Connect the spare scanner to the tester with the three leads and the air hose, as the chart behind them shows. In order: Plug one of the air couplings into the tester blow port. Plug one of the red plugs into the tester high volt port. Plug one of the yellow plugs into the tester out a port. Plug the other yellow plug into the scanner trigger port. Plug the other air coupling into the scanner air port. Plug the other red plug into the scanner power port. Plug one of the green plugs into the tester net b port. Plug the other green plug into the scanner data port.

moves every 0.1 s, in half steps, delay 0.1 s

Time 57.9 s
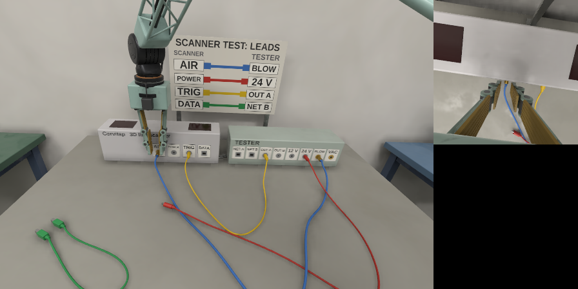C529 R448605419499600500600501505029e508453342

R523486409499442497500
R522498422498432496500
R521500428497430498500
R521500435497430498500
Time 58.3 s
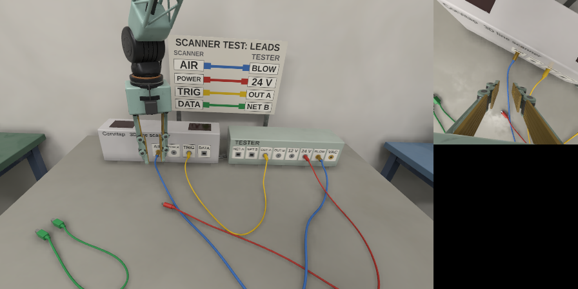C529 R452601398499600502588500548039e510436329

R521500435497430498500
R521502431495430497500
R521506431498430496500
R522526429497434498500
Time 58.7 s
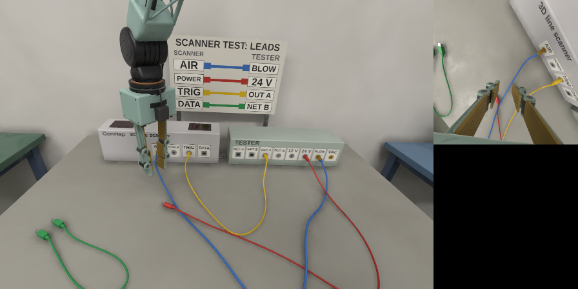C529 R456601385499600501557500582039e511431324

R521546431497442498500
R515556453497464498500
R507550476498486499500
R503532495
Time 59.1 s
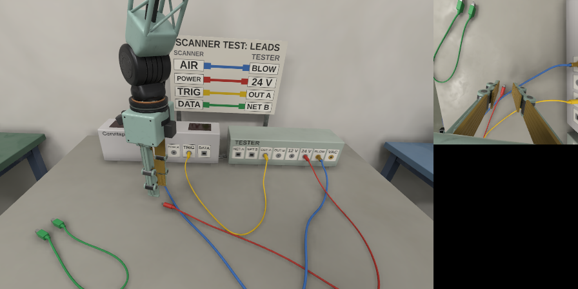C529 R460610372500600501519499598039e509430321

R501514498
hold
hold
R503516502498516499483
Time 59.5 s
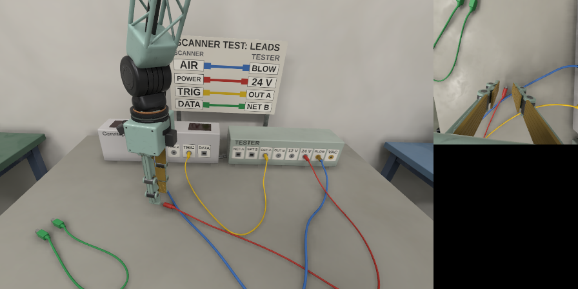C529 R461614371500600500518500598039e507432322

R508532502500530500500
R507540504500526500500
R506534501500514500500
R502522501500506500500
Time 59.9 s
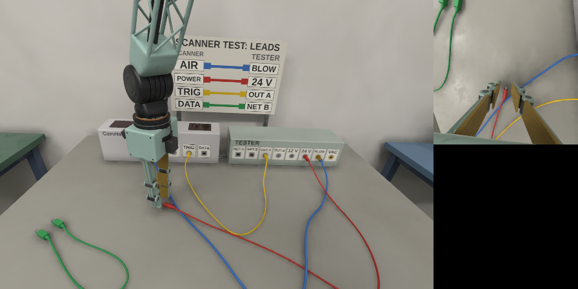C529 R462620371500600500534500594023e505437326

R503510499
R510502495
R521502492
R525500490
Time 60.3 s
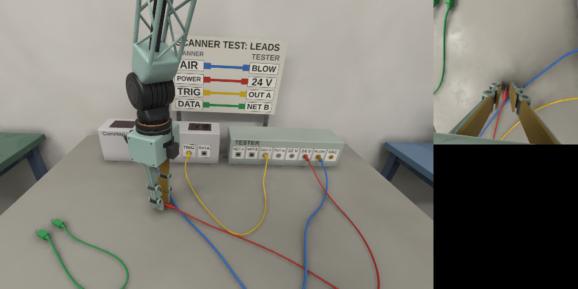C529 R463623371500600500535500594022e505438326

R524498491
R525500490500500500500
R524500491
R515500495
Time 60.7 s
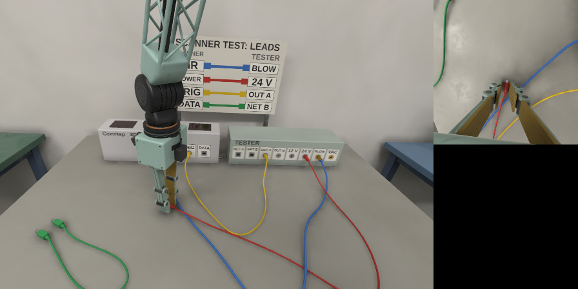C529 R468623369500600500535500594022e508435326

hold
hold
hold
hold
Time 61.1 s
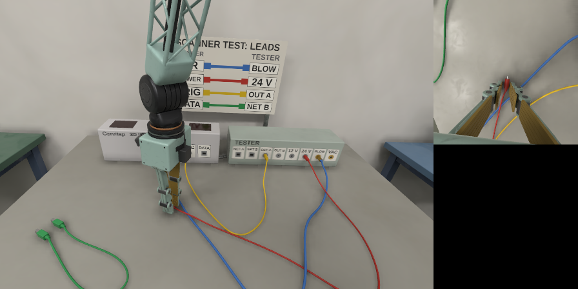C529 R470622368500600500535500594022e509434326

R500500500500500500478
hold
hold
hold
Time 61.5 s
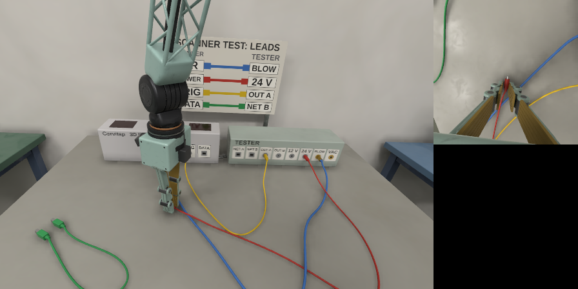C529 R470622368500600500535500594013e509435326

hold
hold
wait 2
R500472500500502500500
R500442504500508500500
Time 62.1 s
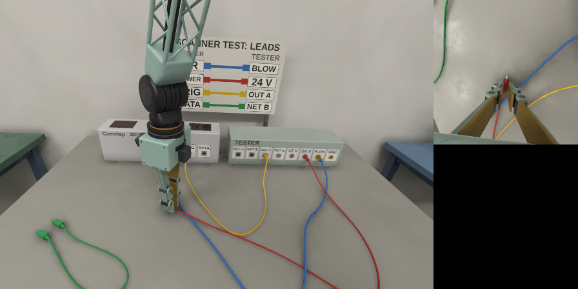C529 R470621368500600500536500593012e509433325

R494418525500530500500
R488420549498552499500
R486442569497566498500
R483472581498572499500
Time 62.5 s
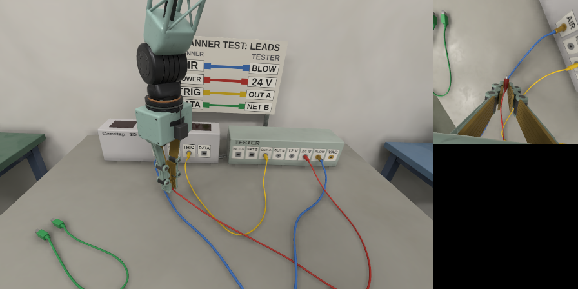C529 R469605377500600500565500576012e515427323

R480496586500572500500
R480502586503572499500
R482508590504572500500
R483520597504570500500
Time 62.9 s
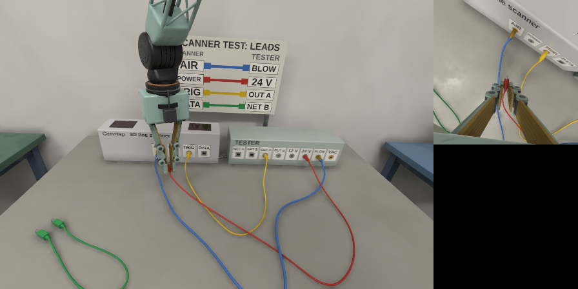C529 R465604393501600498592500538012e515433330

R489534601503554502500
R492542601505536503500
R495534584505518503500
R498518560
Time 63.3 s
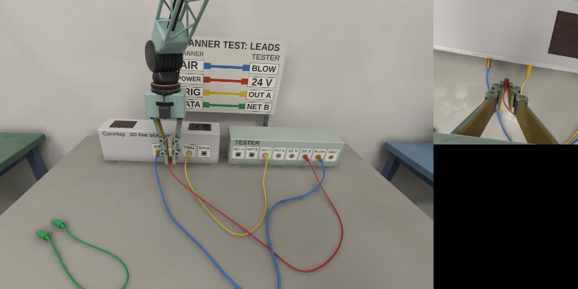C529 R463611416501600497600499503012e514450344

R500504531
R499500509
hold
R500500500
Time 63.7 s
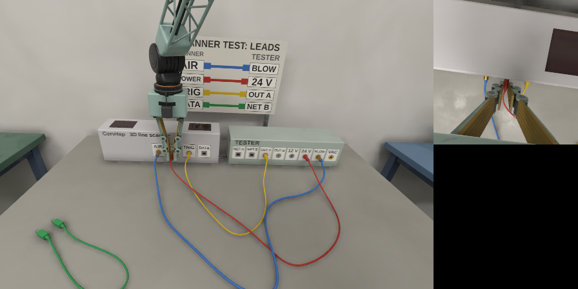C529 R462612420500600500600500503012e514451346

hold
hold
hold
R499500502
R499500506
